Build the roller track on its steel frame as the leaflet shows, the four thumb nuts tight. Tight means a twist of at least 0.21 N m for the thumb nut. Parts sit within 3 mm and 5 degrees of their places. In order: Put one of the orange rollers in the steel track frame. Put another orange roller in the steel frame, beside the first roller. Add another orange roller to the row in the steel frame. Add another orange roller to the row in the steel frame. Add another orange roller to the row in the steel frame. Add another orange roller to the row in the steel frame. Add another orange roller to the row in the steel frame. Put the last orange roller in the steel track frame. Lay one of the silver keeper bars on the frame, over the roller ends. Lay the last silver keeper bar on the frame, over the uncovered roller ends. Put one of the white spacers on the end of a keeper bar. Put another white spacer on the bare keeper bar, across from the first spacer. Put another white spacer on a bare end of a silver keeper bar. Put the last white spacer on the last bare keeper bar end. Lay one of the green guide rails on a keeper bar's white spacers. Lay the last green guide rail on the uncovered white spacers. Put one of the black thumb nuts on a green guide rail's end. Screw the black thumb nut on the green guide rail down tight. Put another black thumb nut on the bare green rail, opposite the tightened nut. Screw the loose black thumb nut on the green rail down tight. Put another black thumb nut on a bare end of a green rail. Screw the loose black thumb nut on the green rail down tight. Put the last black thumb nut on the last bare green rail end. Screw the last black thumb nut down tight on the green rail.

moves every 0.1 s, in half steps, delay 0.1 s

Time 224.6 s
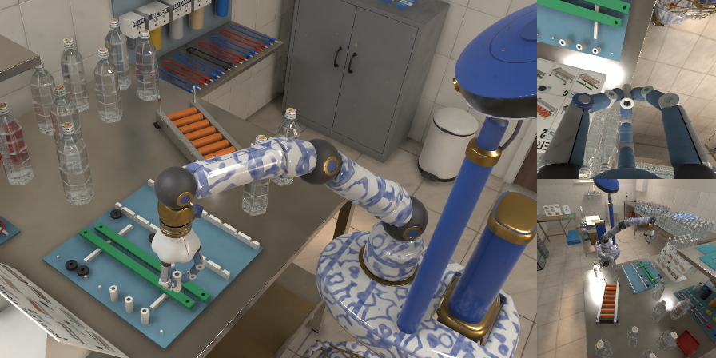C541 R475729431499600500564500423012t500486646i513508646m489506644e542682474

R574424434500474500500i482487488m515493492
R582436430500476498500
R587448427500478498500
R587460425500480498500t500513493i483488489m514494492
R582472430500484500500t500511494i486490491m511496494
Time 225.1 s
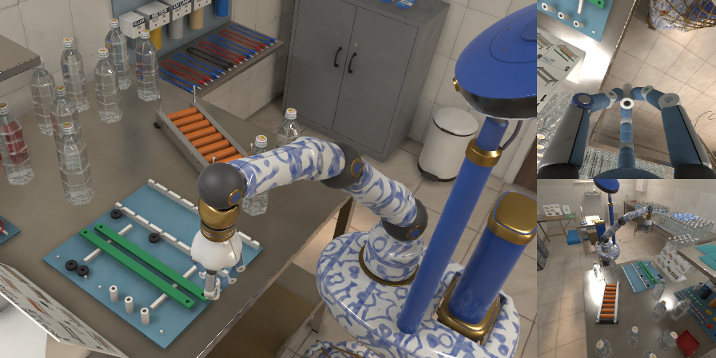C541 R496711412499600500580501439012t500486646i513508646m489506645e552676465

R563484446500490500500t500509496i488491493m509497496
R542494465499494498500t500508496m508497497
R521498483
R505500495
R500500502500500500500i489492493
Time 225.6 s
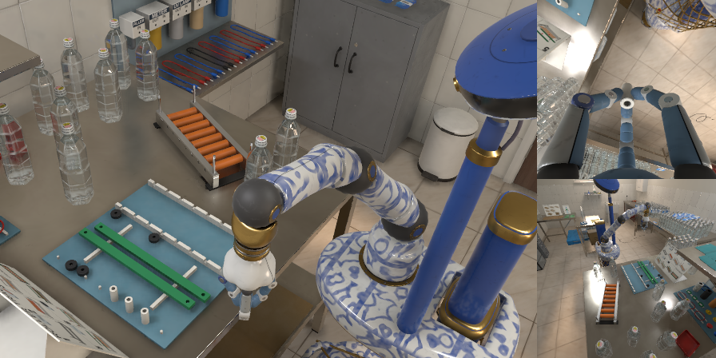C541 R508708401500600500584500445013t500486646i514508646m488507645e557674459

hold
hold
Ri488491493 B500498500
B500493500
B500486500
R501498502 B500481500
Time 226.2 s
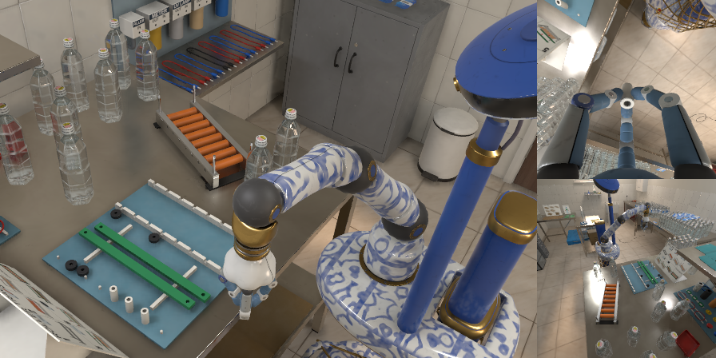C541 R508709402500600500584500445013t500486646i514508646m488507645e558674460

B501476500
B501471499
B500465499
B500460500
B501455500
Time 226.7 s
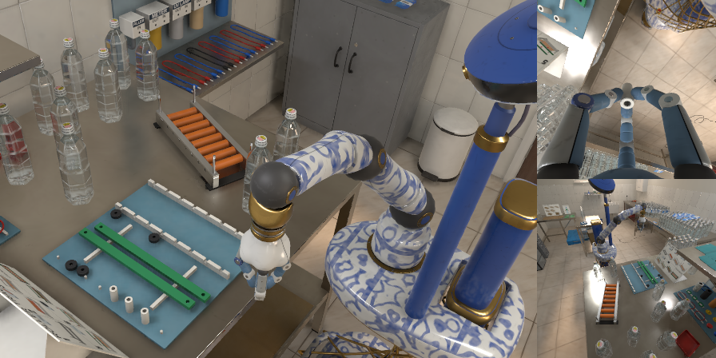C541 R516709414500600500584500445013t500486646i514508646m488507645e565674472

B501452500
B500448500
B500444500
B501440499
B501440499
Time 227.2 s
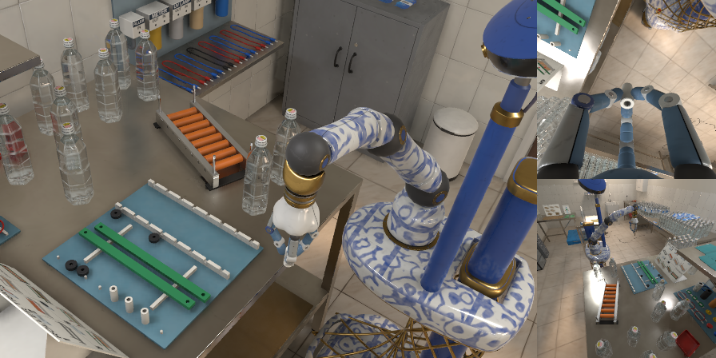C541 R533709438500600500584500445013t500486646i514508646m488507645e584674499

B501437500
B500434500
B500434500
B501432500
B501432499
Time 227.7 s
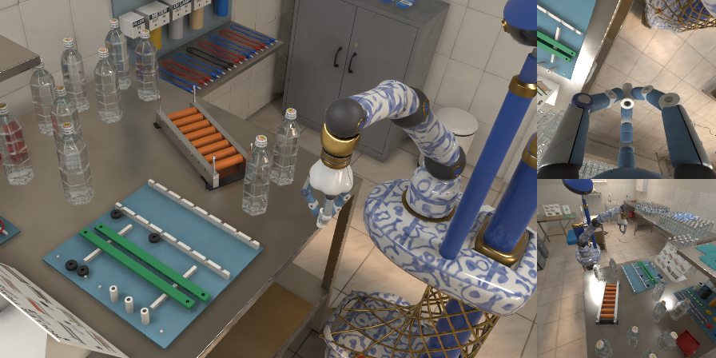C541 R552708467500600500584500445013t500486646i514508646m488507645e603674529

B501432499
B501432500
B501433500
B500436499
B500437499
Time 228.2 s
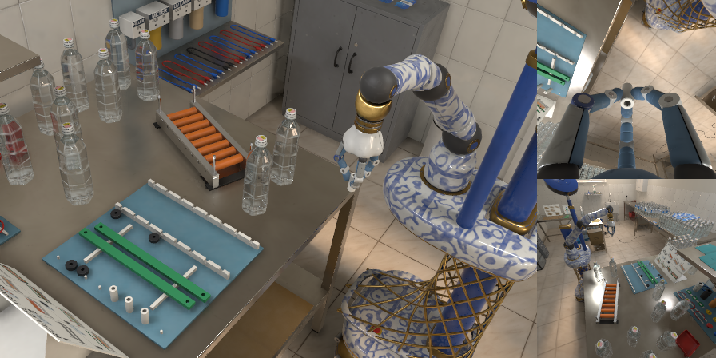C541 R572708498500600500583500445013t500486646i514508646m488507645e623674559

B501440500
B501442500
B501446500
B500449500
B500454500
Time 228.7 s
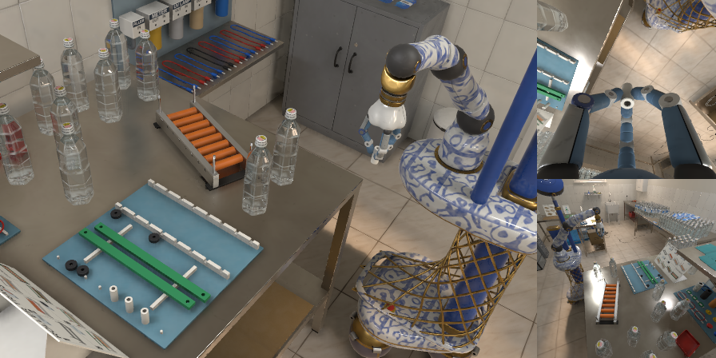C541 R587709521500600500583500445013t500486646i514508646m488507645e637674579

Rt501508496i487492492m507496496 B500458499
B501461500
B501466500
B500472500
Rt501509496i487491492m509496495 B500478500
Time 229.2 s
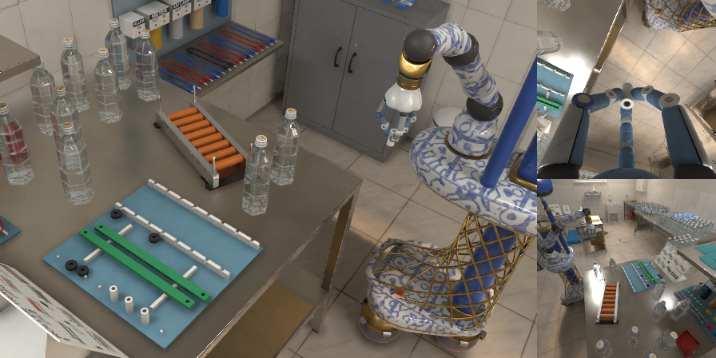C541 R600708540499600500583500445013t500486646i513508645m488507645e649674598

Rt501509496 B500483500
Rt501509495 B500489499
Rt501509495 B500494499
Rt501509496 B501498500
Rt501509495i486490491m510496495 B504500501
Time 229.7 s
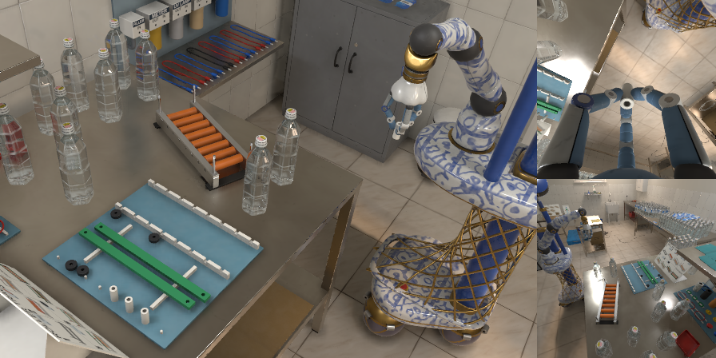C541 R604708547500600500583500445012t500486646i513508645m488506645e654674604

Rt501510495i485490491m511496494 B507501500
Rt501510495 B511501500
Rt501510495 B514501500
Rt501511495 B518502500
B521502500
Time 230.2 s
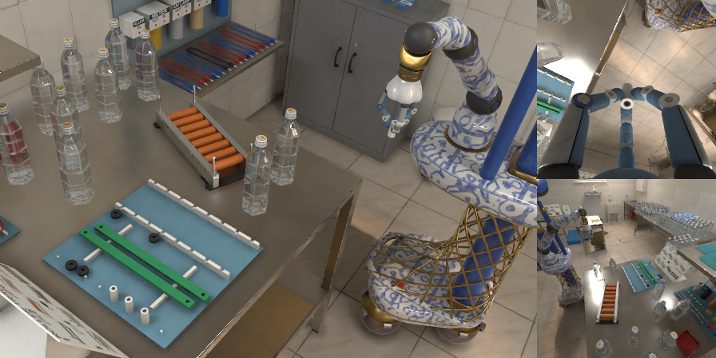C541 R601708549500600500583500445012t500486645i513508645m488507645e650674607

B524502500
B527502500
B531502500
Rt501510495i485489491m510496495 B534502500
B537502500
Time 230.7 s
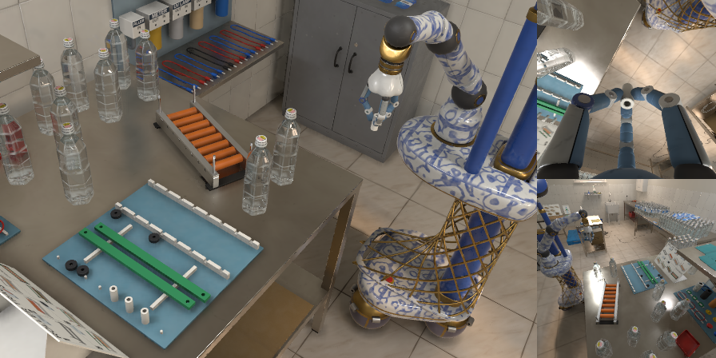C541 R587708557500600500583500445012t500486646i513508645m488507645e635674616

B539503500
B541503500
B543503500
B546503500
Rt501509495m509497496 B546503500
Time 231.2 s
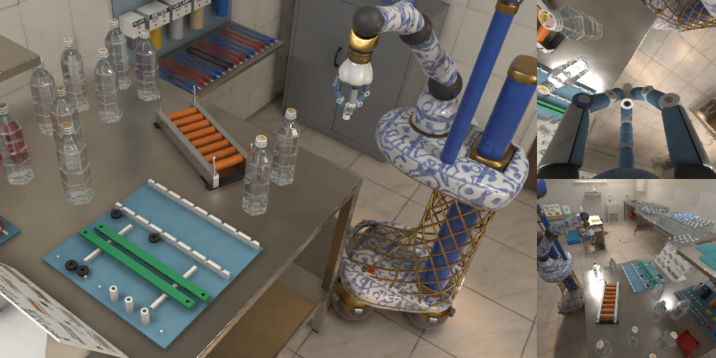C541 R571708566500600500583501445012t500486646i513508646m488507645e620674625

B548504500
B550504500
B551503500
Rt501511495i484489490m511496495 B551503500
Rt501511494i484489489m512495494 B552504500
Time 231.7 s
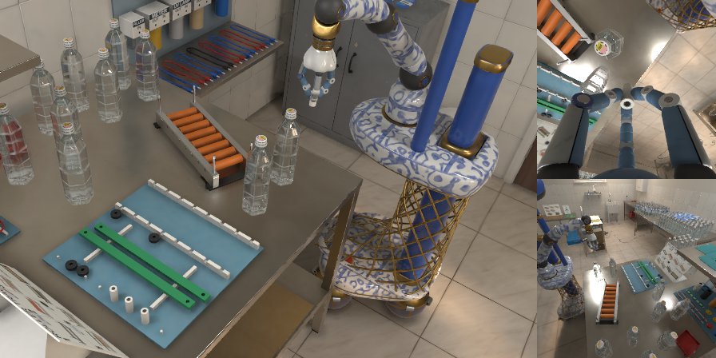C541 R548709580500600500583500445012t500486645i513508645m488507645e598674638

Rt501511494 B552504500
Rt501512494i483488489 B552504500
Rt501512494m512495493 B552504500
Rt501512494m513495493 B552503500
B550503500
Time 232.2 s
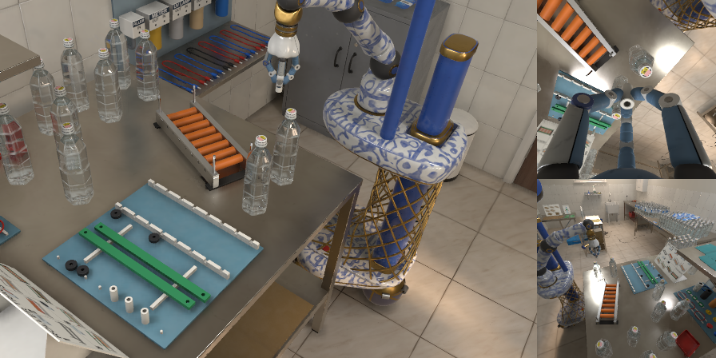C541 R524708594500600500583500445012t500486645i513508645m488507645e574674652

B549503500
B548504500
B547504500
B545503500
B543503500
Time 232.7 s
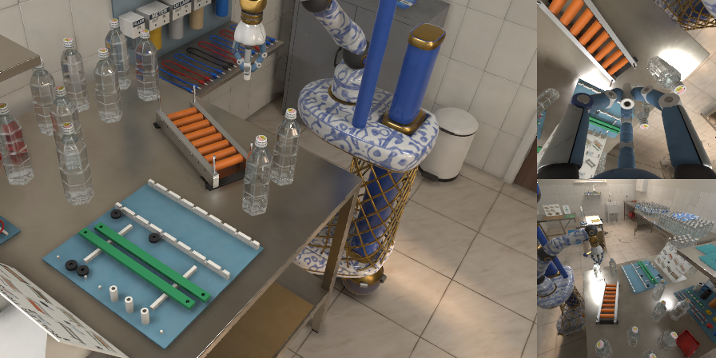C541 R501709607500600500583500445012t500486645i513508645m489507645e551674665

B540503500
B539503500
B537502500
B534502500
B530502500
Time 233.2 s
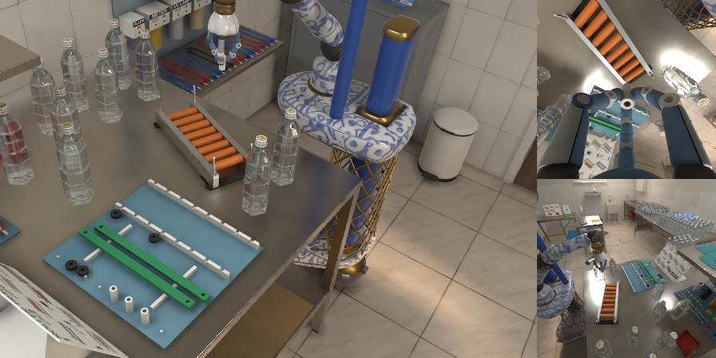C541 R483709619500600500583500445012t500486645i513508645m489507645e533674676

B527502500
Rt501512494i482488488 B523502500
Rt501512494m512495494 B521502500
Rt501512494 B517501500
Rt501512494 B514501500
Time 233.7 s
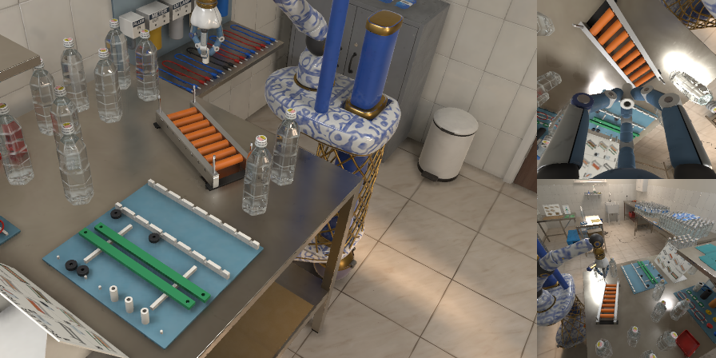C541 R470709626500600500583500445012t500486645i513508645m488507645e519674684

Rt501512494 B510501500
Rt501512494 B507500500
Rt501512494
Rt501511494
Rt501511494
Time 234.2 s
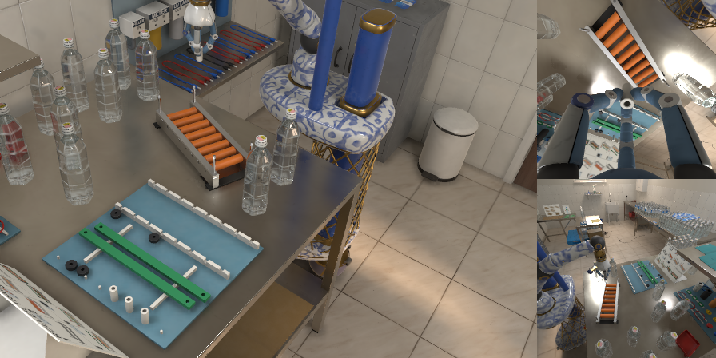C541 R467708628500600500583500445012t500486645i513508645m488507645e516674686

Rt501512494
Rt501512494
Rt501512494
Rt501512494
Rt501512494
Rt501512494
Rt501511494
R500500502t501511495
R489510510t501512495
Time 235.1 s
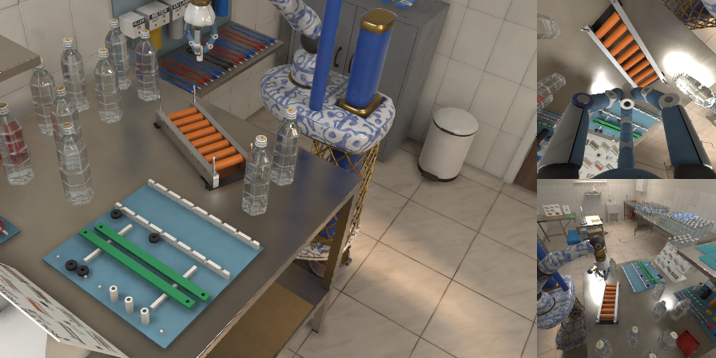C541 R467709628500600500583500445012t500486645i513508645m488507645e517674686

R473524518t501512494
R450544533t501511494m511495494
R432562547t501511494i485489490m510496495
R422574556t501511494i484489489m511496494
R420578556t501512493i481487487m513495493
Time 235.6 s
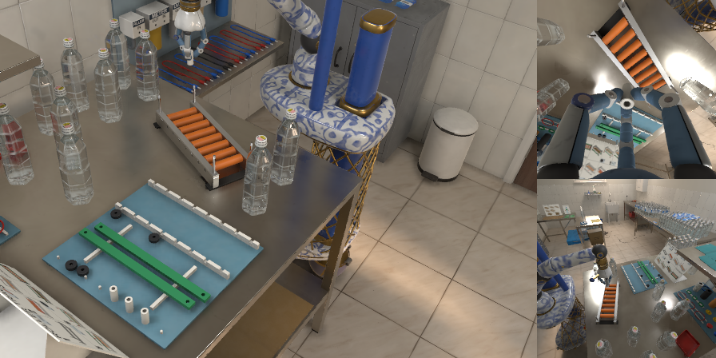C541 R455720637500600500583500445012t500486646i513508645m488507645e511676693

R420582554t501513494m513494493
R422588555t501513493m514494492
R429590552t501513493i480487486
R439590544t501513493i481487487
R458576528t501513493
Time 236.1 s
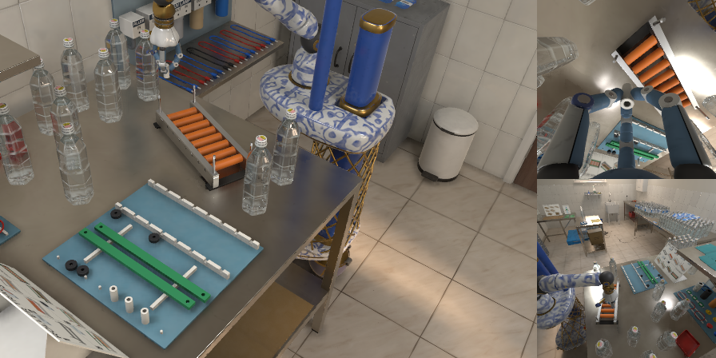C541 R437741650501600500583500445012t500486645i513508645m488507645e502683698

R475558516t501513493
R490530506t501513493
Rt501513493
Rt502513493
R502498500t502513493
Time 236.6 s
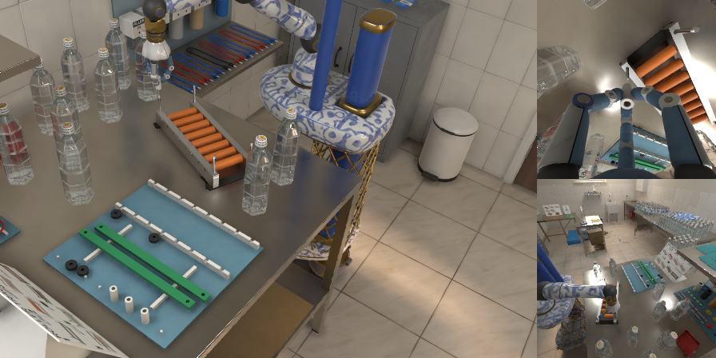C541 R430754654500600500583500445012t500486645i513508645m488507645e498688700

Rt502513493
Rt502513493m513494493
Rt502513493
Rt502513493
Rt502513493
Rt502513493
R500500500t502513493
R500504500t502513493m513495493
R500508502502502500500t502513493
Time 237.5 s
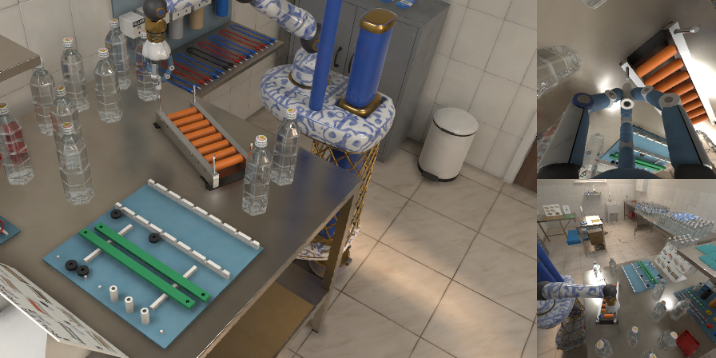C541 R431754654500600500583500445012t500486645i513508645m488507645e498688701

R499510504t502513493
R501510502502500500500t502513493
R501510502t502513493
R501510502502500500500t502513493
R500510502502500500500t502513493
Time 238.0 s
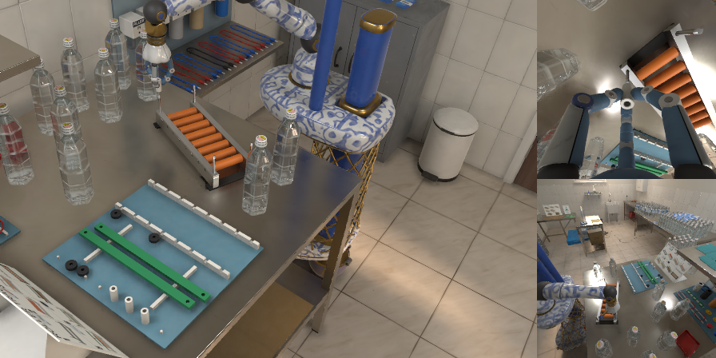C541 R431756655499600501583501444012t500486645i513508645m488507645e498688701

R500510502502500500500t502513493
R501510502502500500500t502513493
R501510502t502513493
R500510500502500500500t502513493
R499510498t502513493
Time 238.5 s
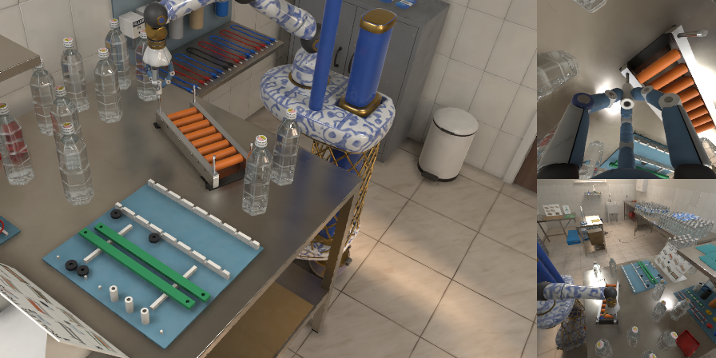C541 R431760656499600503583503444012t500486645i513508645m488507645e497689700

R499508496t502513493
R501508496t502513493
R500510498t502513493
R500512498t502513493
R500510500t502513493
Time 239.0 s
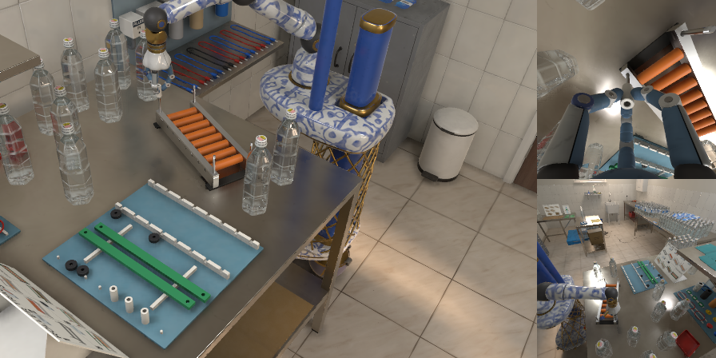C541 R431762655499600504583503444012t500486645i513508645m488507645e497689700

R500510500t502513493
R500510500t502513493
R500510500t502513493
R500506500t502513493
Rt502513493
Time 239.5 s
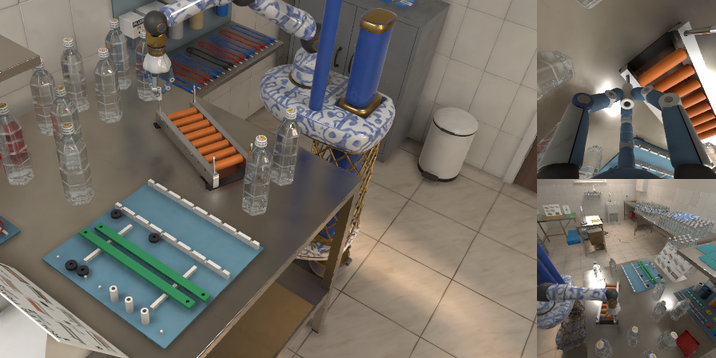C541 R431765655499600504583503444012t500486645i513508645m489507645e496690700

Rt502513493
Rt502513493
R500502500t502513493
R501514502498500501500t502513493
R501530502496500501500t502513493
R500540502496500501500t502513493
R500548502t502513493
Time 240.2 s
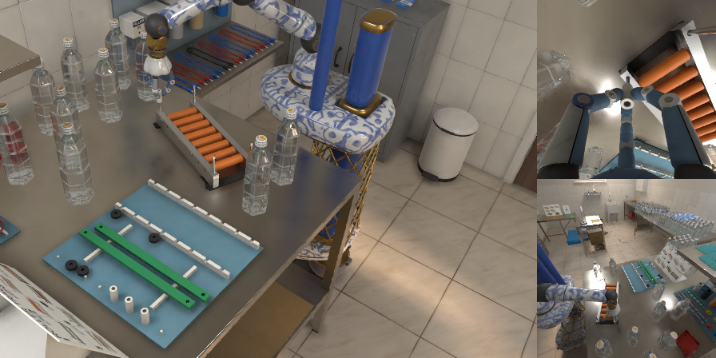C541 R431768655499600502583502444012t500486645i513508645m488507645e496690701

R500544502t502513493
R500534502t502513493
R500520502t502513493
Rt502513493
R500500500t502513493
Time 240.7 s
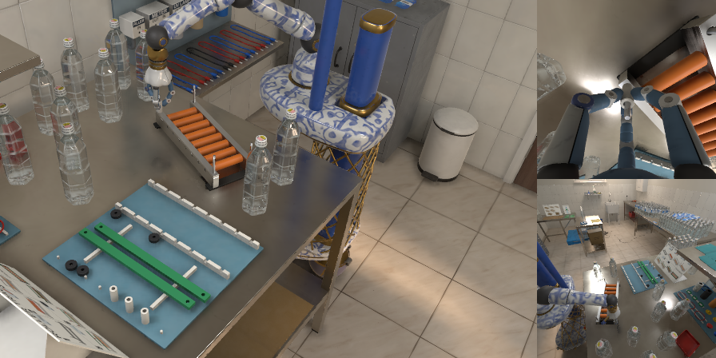C541 R431778655499600501583502444012t500487645i513508645m489507645e494693701

Rt502513493
Rt502511494i483489489m511495494
Rt501505498i493495496m505498498
R500502500t500499500i501500500m499500500
Rt500499500i501500500m499501500
Rt500498500i501501500m499501500
R500500500t500498500i501501500m498501500
R500496500t500495500i503502500m496502500
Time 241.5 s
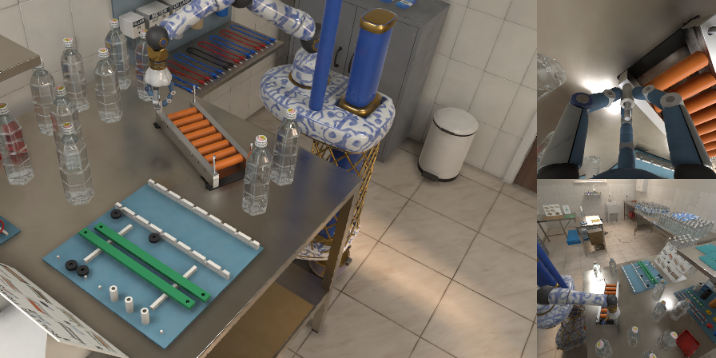C541 R431778655498600501583502444016t500484646i515509646m487508645e494693701

R500480500t500492500i508504500m492504501
R500456500t500492500i506503500m493504501
R502420500498508500500t500495501i504502501m495503501
R503390503499518498500
R505372505500528498500
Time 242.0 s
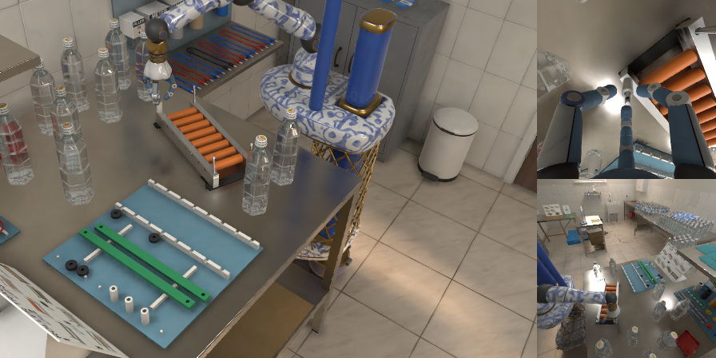C541 R431769655499600501582502442033t500475646i522513646m479512646e496690702

R509366506500536498500m499501500
R514362512499542498500
R518364517499542498500
R526370527500540498500
R534382536500536498500
